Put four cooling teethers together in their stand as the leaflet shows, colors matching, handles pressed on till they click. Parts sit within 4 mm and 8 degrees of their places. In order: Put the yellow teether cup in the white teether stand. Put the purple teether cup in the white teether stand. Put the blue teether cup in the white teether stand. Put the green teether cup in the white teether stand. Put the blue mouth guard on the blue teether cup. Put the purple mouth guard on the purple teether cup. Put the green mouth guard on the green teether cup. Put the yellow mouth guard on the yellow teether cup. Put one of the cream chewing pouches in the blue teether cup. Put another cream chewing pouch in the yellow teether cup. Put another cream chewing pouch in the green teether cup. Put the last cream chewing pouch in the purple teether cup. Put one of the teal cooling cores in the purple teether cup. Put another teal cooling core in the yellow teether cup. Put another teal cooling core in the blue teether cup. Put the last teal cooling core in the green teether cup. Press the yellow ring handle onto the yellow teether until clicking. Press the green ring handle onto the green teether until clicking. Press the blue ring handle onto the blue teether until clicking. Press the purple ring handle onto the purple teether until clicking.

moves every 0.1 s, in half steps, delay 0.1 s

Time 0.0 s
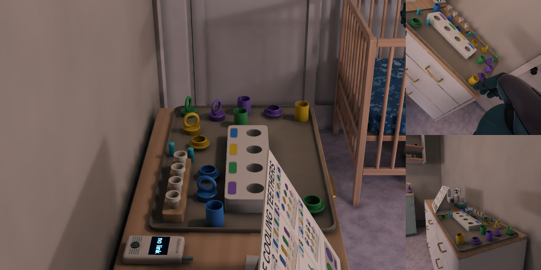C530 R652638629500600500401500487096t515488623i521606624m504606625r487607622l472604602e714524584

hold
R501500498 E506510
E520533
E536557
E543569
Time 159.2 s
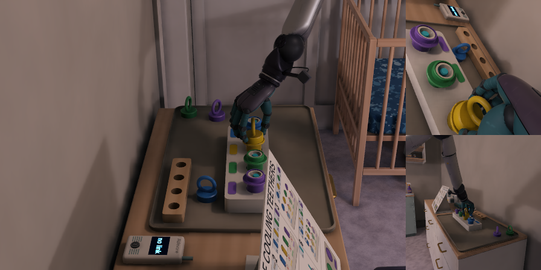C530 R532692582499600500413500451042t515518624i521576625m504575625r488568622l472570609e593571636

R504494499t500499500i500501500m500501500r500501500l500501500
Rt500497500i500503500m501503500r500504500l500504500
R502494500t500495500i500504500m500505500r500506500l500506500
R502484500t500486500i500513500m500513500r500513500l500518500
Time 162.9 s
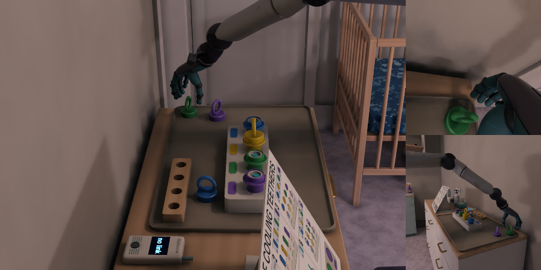C530 R488700654501600499418501558065t515507624i521587626m503587626r488587622l472589609e570600593

R504538501
R502528500
R502518500
R502510500
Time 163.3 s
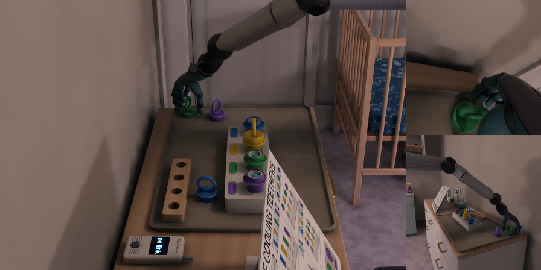C530 R488707654501600499418501558065t515507624i521587626m503587626r488587622l472589609e570606595

hold
hold
hold
Rt500505500i500490500m501495500r500495500l500495500
hold
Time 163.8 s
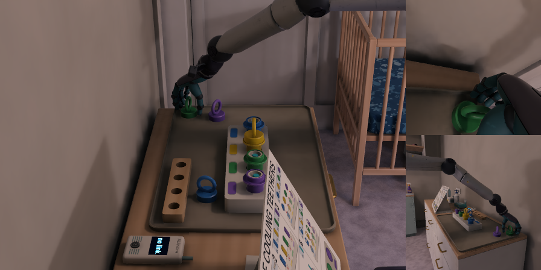C530 R488708654500600499418501558065t515507624i521587626m504586626r488587622l472589609e570607595

Rt500505500i500496500m500495500r500495500l500495500
Rt500504500i500498500m500495500r500495500l500495500
Rt500504500m500495500
Rt500504500r500497500
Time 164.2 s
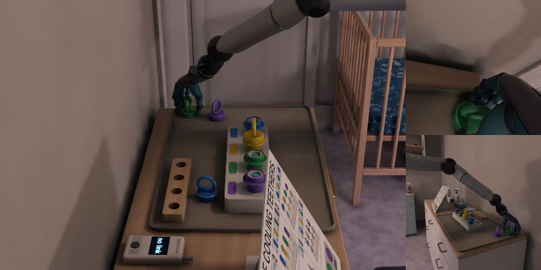C530 R488708654500600499419501558051t515513624i521579626m504580626r488580622l472581609e570607595

Rt500504500i500497500
Rt500510499i500494499m500497499
Rt501513498i499491499m500496499r500493500l500494500
Rt501510499i499493499m500497499
Rt501507499r500493500l500493500
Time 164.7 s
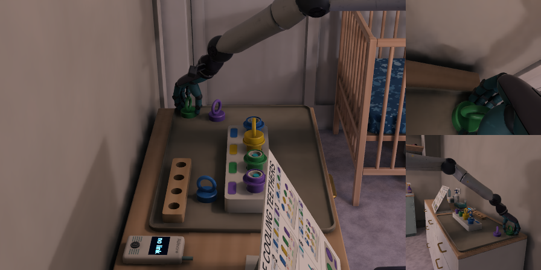C530 R488708654500600499419501558044t515517624i521577626m504576625r488575622l472577609e570607595

R503500497t500504500i500495500
Rt500503500m500498500
R503498495t500503500i500496500m500499500
Rt500502499i500497499
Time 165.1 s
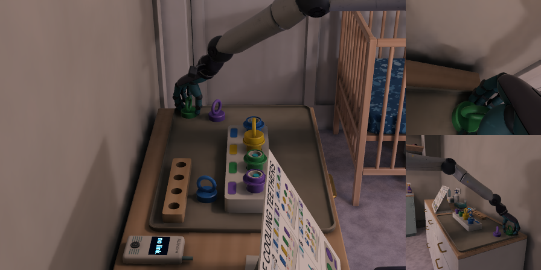C530 R488708654500600499419501558045t515516625i521576626m504576625r488570622l472572609e570607595

hold
R502500498t500501500i500499500
R502502500t500501501i500500501m500501500
R502504500t500499500i500502500m500503500r500502500l500502500
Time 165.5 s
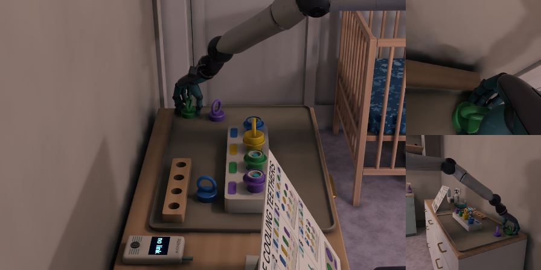C530 R488708653501600499419501558046t515515624i521576625m504576625r488570622l472572609e570607595

Rt500497500i500505500m500505500r500505500l500505500
Rt500496500r500505500l500505500
Rt500497500i500505500m500503500r500506500l500506500
R504500499t500507500i500495500m500495500r500495500l500495500
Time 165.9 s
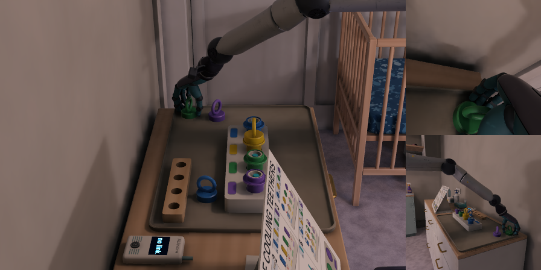C530 R488709653501600499418501558053t515512624i521581626m504580625r488574622l472576609e570608595

Rt500507500i500495500m500495500r500495500l500496500
Rt500507500m500495500
Rt500501500r500494500l500495500
Rt501515497i500491498m500496499r500501500l501500500
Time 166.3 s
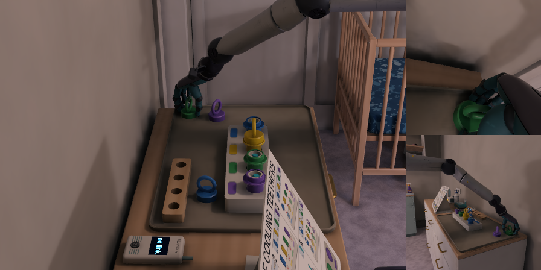C530 R488709653500600499419501558046t515516625i521578626m504577625r488570622l472573609e570608595

Rt503531492i499483497m500492498
Rt504542485i499477494m500489496l500503500
Rt504539486
Rt504539486i499475494m501486497r500499500l500499500
